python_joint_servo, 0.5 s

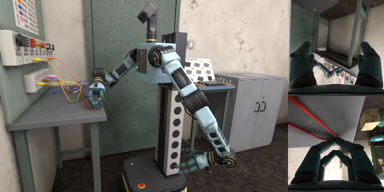R joints 43 17 -63 108 51 -61 -94, 413 141 847, 18 72 -67, -97 24 0, 0, tips 18 -4 132, 19 4 131, -19 5 133, -19 -4 133. L joints -14 50 -118 43 66 97 -97, 2 365 575, 64 -66 -39, 68 72 -12, 112, tips 19 66 131, 19 -66 131, -19 -66 131, -19 66 131. Torso joints 612. Base. Camera 456 1002 1101, -33 -91 -24, -94 34 2
right.servo_j([0.749, 0.292, -1.096, 1.879, 0.891, -1.068, -1.641])
right.gripper.move(0.000)
right.move_thumb(0.018, -0.004, 0.132)
right.move_index(0.019, 0.004, 0.131)
right.move_middle(-0.019, 0.005, 0.133)
right.move_ring(-0.019, -0.004, 0.133)
left.servo_j([-0.239, 0.875, -2.051, 0.744, 1.159, 1.701, -1.696])
left.gripper.move(0.112)
left.move_thumb(0.019, 0.066, 0.131)
left.move_index(0.019, -0.066, 0.131)
left.move_middle(-0.019, -0.066, 0.131)
left.move_ring(-0.019, 0.066, 0.131)
torso.move(0.612)
base.move(0.000, 0.000, 0.000)

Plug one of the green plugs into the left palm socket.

right.servo_j([0.797, 0.056, -1.168, 1.664, 0.795, -1.043, -1.586])
right.move_thumb(0.018, 0.025, 0.113)
right.move_index(0.019, -0.032, 0.101)
right.move_middle(-0.019, -0.036, 0.099)
right.move_ring(-0.019, 0.036, 0.099)
left.servo_j([-0.238, 0.876, -2.051, 0.744, 1.158, 1.702, -1.695])
